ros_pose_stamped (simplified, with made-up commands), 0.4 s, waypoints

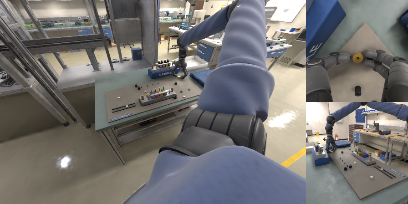R 549 -956 12, 0 0 -100, -96 -26 1, 36, tips 0 -30 158, 15 29 160, -15 28 160. Base. Head -48 44. Camera 108 -70 586, 48 -53 -70, -74 -67 0
pose: {position: {x: 0.5491, y: -0.9555, z: 0.0121}, orientation: {x: 0.795, y: -0.607, z: -0.001, w: 0.003}}
gripper: {position: 0.0358}
thumb: {thumb_x: 0.0000, thumb_y: -0.0298, thumb_z: 0.1584}
index: {index_x: 0.0152, index_y: 0.0287, index_z: 0.1597}
middle: {middle_x: -0.0152, middle_y: 0.0284, middle_z: 0.1597}
base: {forward: 0.0000, left: 0.0000, turn_left: 0.000}
head: {pan: -0.839, tilt: 0.766}

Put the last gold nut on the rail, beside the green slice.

pose: {position: {x: 0.5488, y: -0.9551, z: 0.0105}, orientation: {x: 0.795, y: -0.607, z: -0.001, w: 0.002}}
gripper: {position: 0.0130}
thumb: {thumb_x: 0.0000, thumb_y: -0.0203, thumb_z: 0.1584}
index: {index_x: 0.0152, index_y: 0.0197, index_z: 0.1598}
middle: {middle_x: -0.0152, middle_y: 0.0195, middle_z: 0.1598}
head: {pan: -0.838, tilt: 0.766}
